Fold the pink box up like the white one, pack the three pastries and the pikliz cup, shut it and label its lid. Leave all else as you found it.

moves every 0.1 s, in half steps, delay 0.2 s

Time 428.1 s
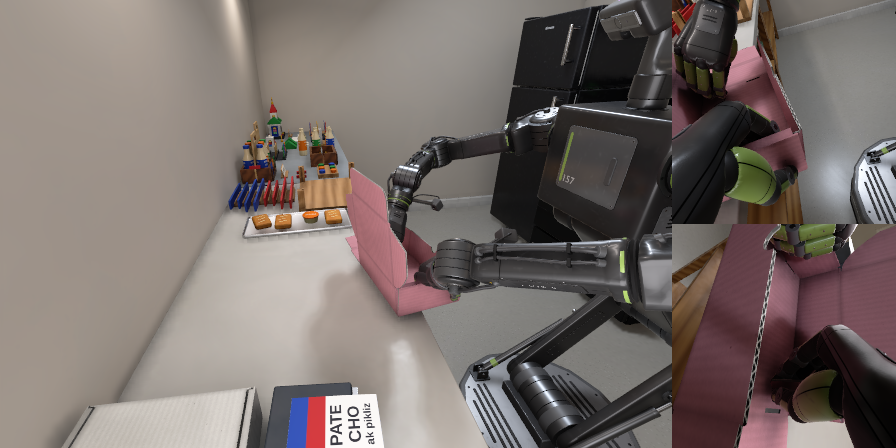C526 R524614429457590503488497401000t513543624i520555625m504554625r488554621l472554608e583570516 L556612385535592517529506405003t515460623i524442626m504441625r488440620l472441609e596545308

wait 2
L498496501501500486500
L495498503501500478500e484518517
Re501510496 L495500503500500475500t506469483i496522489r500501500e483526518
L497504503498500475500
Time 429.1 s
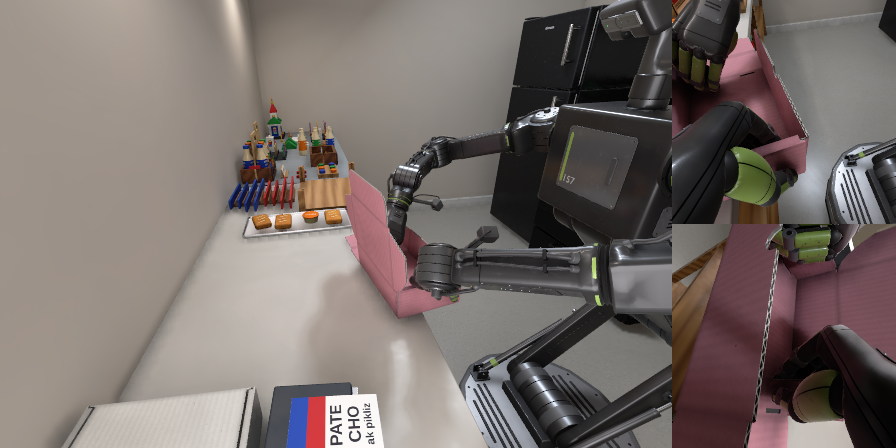C526 R524614429456590503488497401000t513543624i520555625m504554625r488554621l472555608e583570515 L556613385549586515528500404004t513462623i518444625m503443625r488442620l472443609e592549312

L497522497t506466482i504519492m501509496
hold
hold
hold
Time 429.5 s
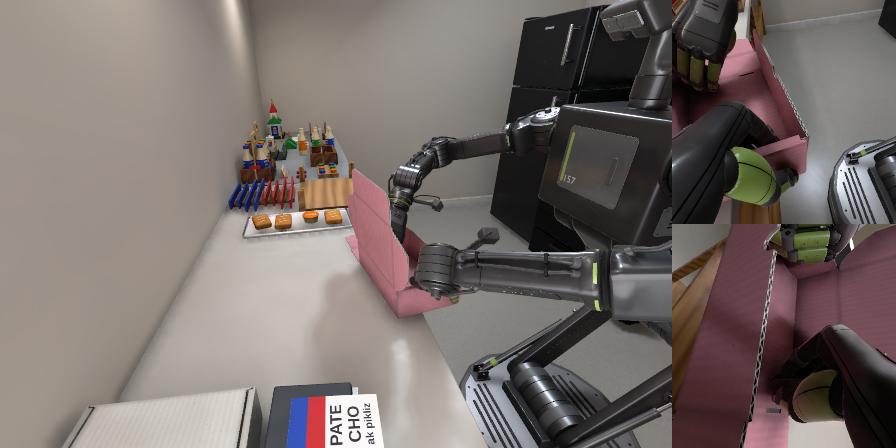C526 R524614429456590503488497401000t513543624i520555625m504554625r488554621l472555608e583570515 L556613385548587514528500404004t513463624i516445625m504444625r488443620l473443609e592551312

L500510498502498492500t503480492i503512496m500505498r500501500
L502500500500498500500t500498500i500501500m500501500r500500501
L502490507497494503500t500502500i499498500m500498500r500498500l500498500
L503480513496488509500t500504500i499497500m500496500r500496500l500496500
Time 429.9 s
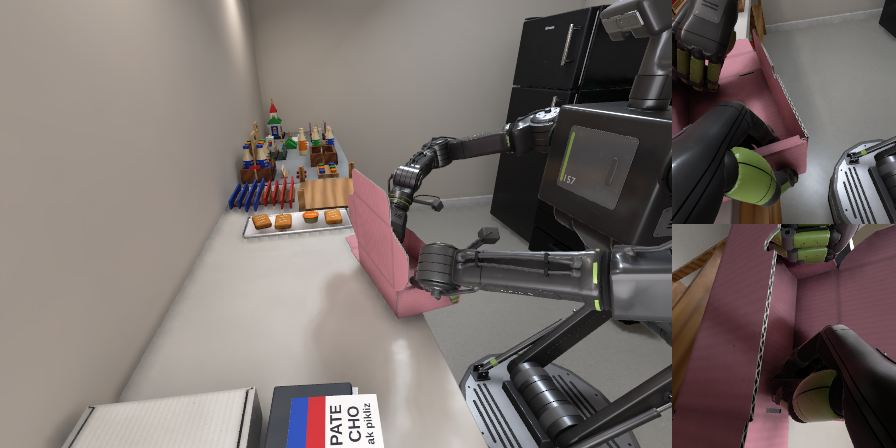C526 R524614429456590503488497401000t513543624i520555625m504554625r488554621l472555608e583570515 L556613385547587514527500404004t513463624i517444625m504444625r488443620l473443609e593551311

L501482515493490519500t501508499i499491499m500491499r500491500l500492500
L498494510492496525500t503519499i500482500m500483500r500481501l501485501
L492502506491500529500t503522498i501484500l500484501
L487504503491500529500t502515499i502486500m500489500r500488500l500487500e505476495
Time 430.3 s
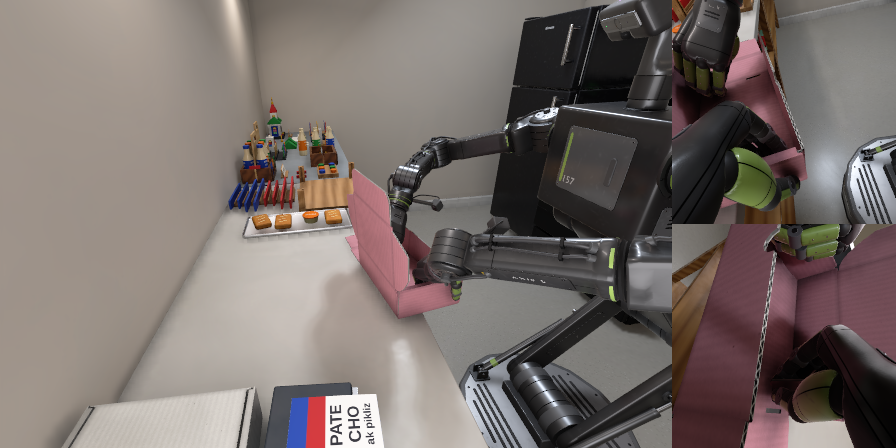C526 R524614429456590503488498401000t513543624i520555625m504554625r488554621l472555608e583570516 L556611387537592512533499406016t512471624i516440625m504439625r487438620l473439609e595547308

L484504500491500529500t500503500i503492500m500493500l499490499e502470500
L480506499491502527500t500498501i503496500r500497500e499476504
L482508500492500523500t500497501e500490502
L481508502493500519500e497488505
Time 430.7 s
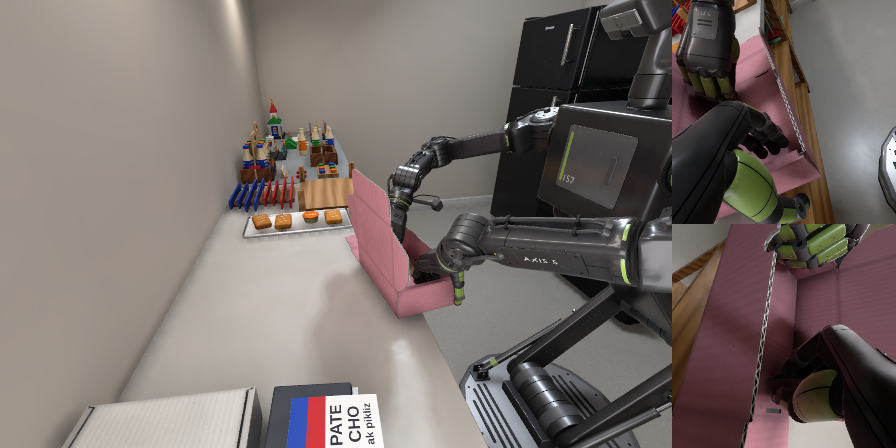C526 R524614429456590503488497401000t513543624i520554625m504554625r488554621l472555608e583570516 L553612387516598505533500406053t515490623i518421625m504422625r487421621l473421609e596541307

L485512502495500513500i501500500e494492507
L491516504496500509500
R502528509 L497522505
R502522509 L498524508498498501500
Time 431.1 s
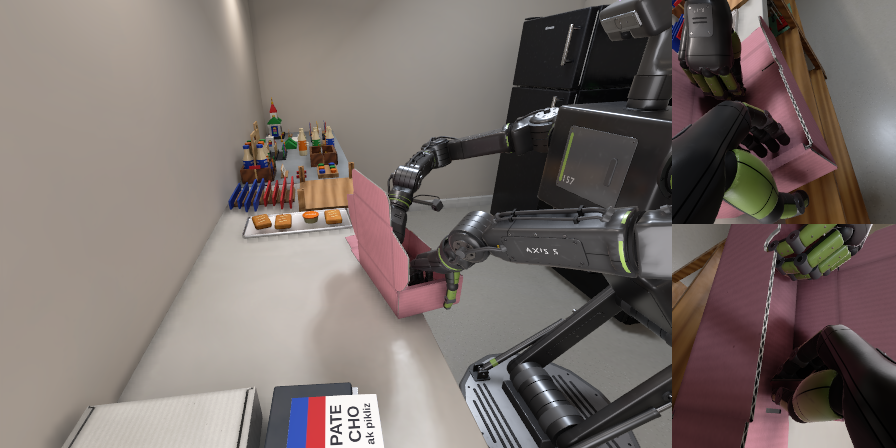C526 R524614429456590503488497401000t513543624i520555625m504554625r488554621l472555608e583570516 L549614387502600500533499406052t515487624i520420625m504420625r487419621l472417609e596539308

R504520509505504495500 L495520503498500500500
R508520510505508497500 L495520497497506497500i500496501m500496501
R509520513503512497500 L489518493497512497500
R513520514503516495500 L485518492494514499500i499494501m500495501
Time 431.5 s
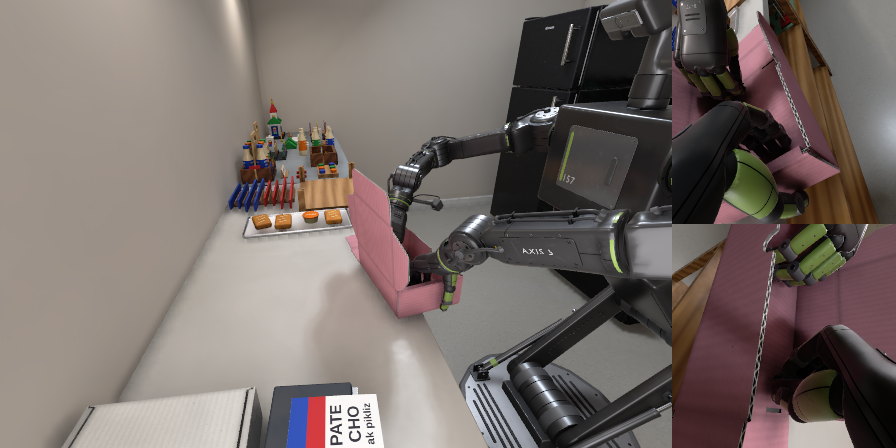C526 R524614429457590504487498401000t513543624i520555625m504554625r488554621l472555608e583570515 L548616389499600500533500406049t515487624i522424624m504423624r487419621l472417609e595539309

R515520514503518495500 L485518492494516499500i498494501m500496501
R517520513503520497500 L485518492494518499500i498494501m500496501
R520520511503520497500 L485518494494518499500
R520520511503520497500 L485518494494518499500m500497501
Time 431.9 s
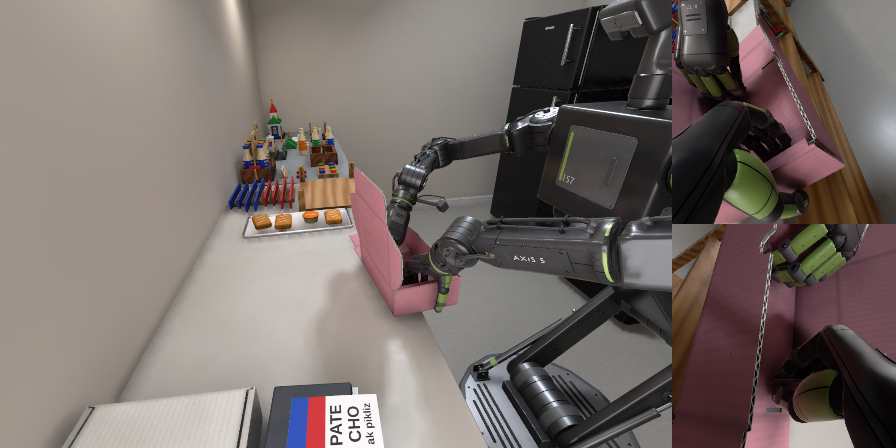C526 R526614430458590509477498403000t513543624i520555625m504555625r488555621l472555608e584571516 L545616388499600500523501403051t515487624i522421625m504420625r487419621l472417609e594543310

R518520511503520495500 L485520494494520499500
R518520509503520495500 L485520494494520499500m500499502
R518520509503518497500 L486520497494518499500m499499502
R517518508501518496500 L486518497494514499500i499500501m499500502e485508521
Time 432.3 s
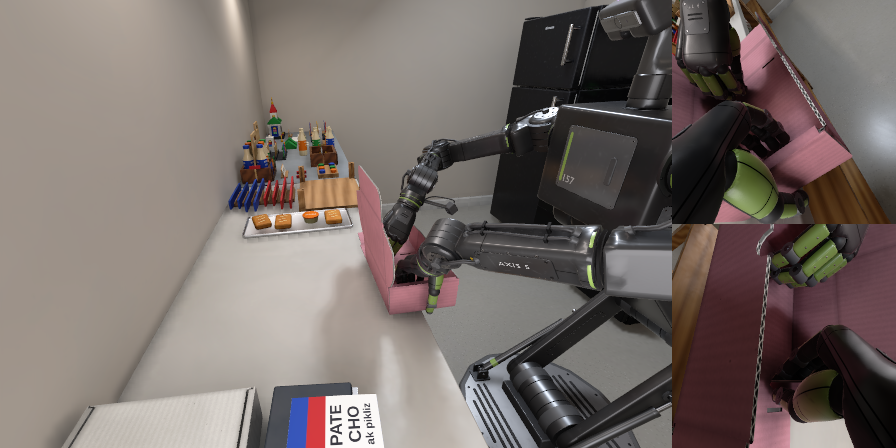C526 R528614432459590515464499407000t513543624i520555625m504555625r488555621l472556609e585573517 L542616387499600501509501400054t515487624i521417625m505418625r487419621l472417609e592547312

R515518508501516494500 L489518495494512499500e485504521
R513518505503512497500 L491520496494510499500i500502500
L495520497i500503500
R507518504501504496500 Lm498498501
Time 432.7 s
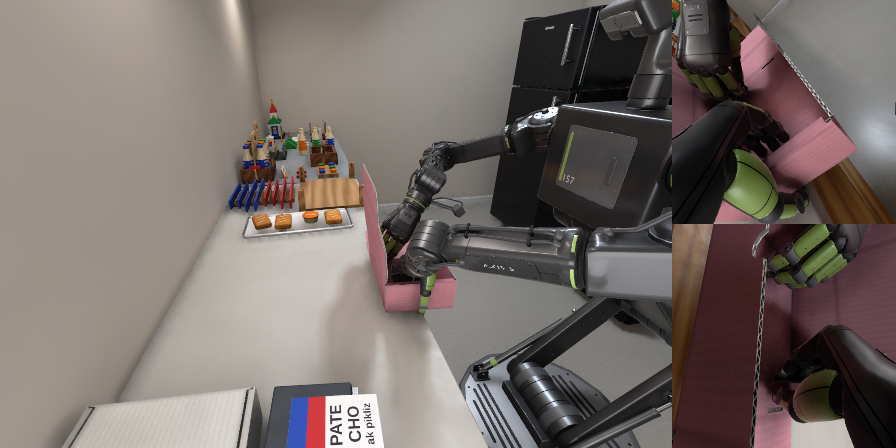C526 R531614433461590519453499412000t513543624i520554625m504555625r488556621l472556609e585574516 L539615387499600501497501400054t515487624i520416626m505420626r487419621l472417609e589549316

Li500504500
hold
R505516503t506527487i500486494m501492496r500496498l501498500 Li499504500
R505510503501498494500t502510497i500495499m500497499r500499499l500499500 Li499505500
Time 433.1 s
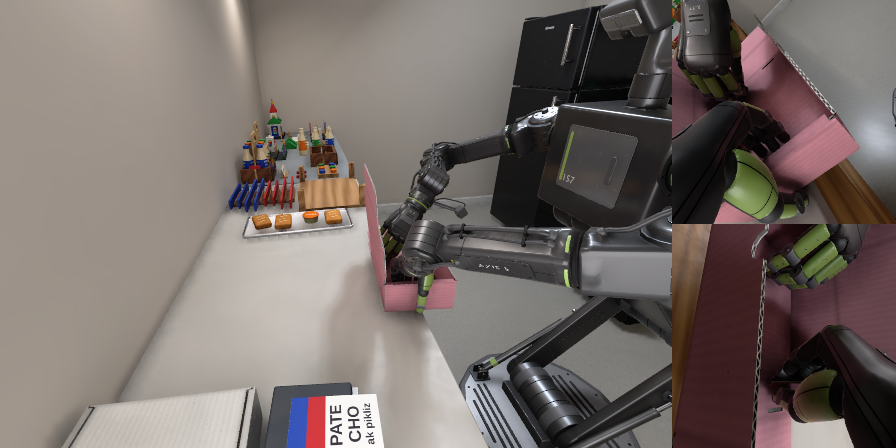C526 R531614433462590520451498413000t513543624i520554625m504555625r488556621l472557609e585575516 L539616387500600501495501400053t515487624i521417626m504420625r487419621l472417609e589549316

R506502499501496494500t500499500i500501500m500501500r500501500l500501500 L499518494
R505494497501494496500t499497500i499503500m500503500r500504500l500502500 Li499505500
R505486495500492498500t500496499i500505499m500505499r500505500l500503500 L499518494494500501500m500497501
R503484503500484500500t502482499i500515500m500513499r500516500l498515500
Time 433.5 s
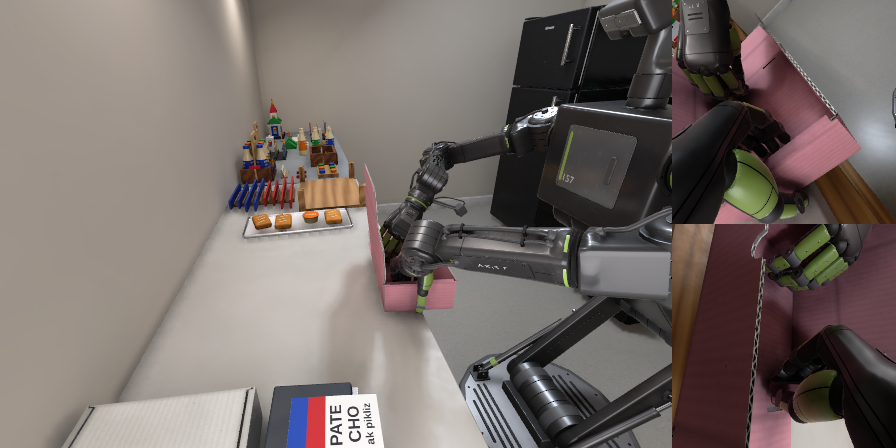C526 R532614433463591520452500412001t512540624i521555626m504556626r488557621l472557609e585574516 L538616387500600501495501400053t515487624i521418626m503420625r487419621l472417609e589549317

R501490511500476498500t502472499i500522500m500525500r500521501l499523501 Li499505499
R502492519501470496500t502469501i500526501m500529501r500526501l499527500 Li499506499
R502492519499466496500i500520500m500520500r500515500l501519499
R502490519499464496500r500510499l502508498
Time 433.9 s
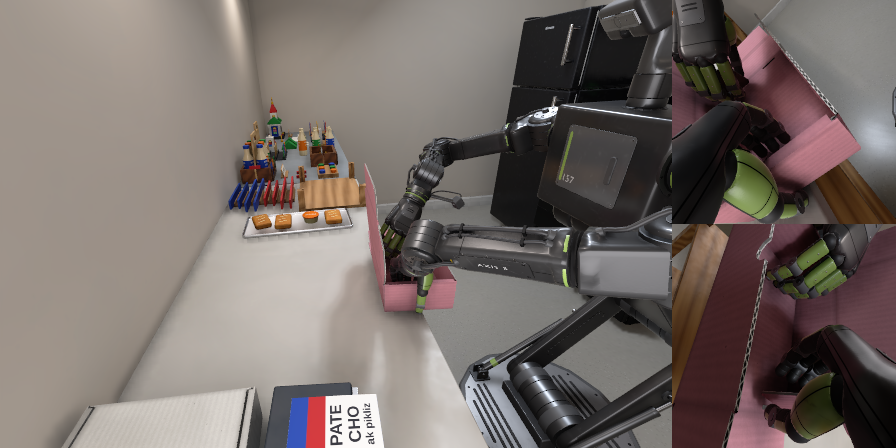C526 R533612434462591515466501406042t514518624i520574625m504576625r488577622l471577610e586572518 L538616387499600501495501400053t515487624i521419625m504420625r487419621l472417609e589549317

R502492519499464496500m500502500l502503499 Li499505500
R502490519499464498500l500503499
R502492517499464498500 Lm500496502
R502492515500470498500
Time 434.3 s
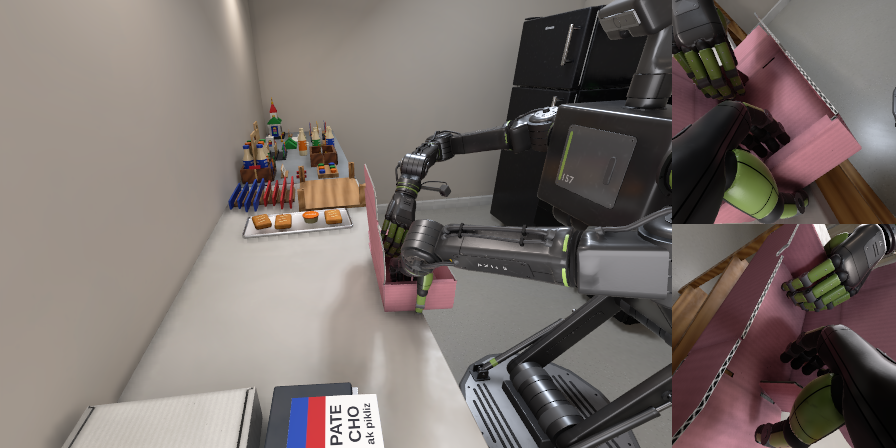C526 R533610438462592504492501400072t515503625i521590625m504591625r488590621l473590609e589567524 L538616388499600501495501400052t515487624i521419625m504420625r487419621l472417609e588549317

R501494511500478498500
R501492506501484496500e496490501
R499484504501488494500 Lm499496502
R497460505503488486500
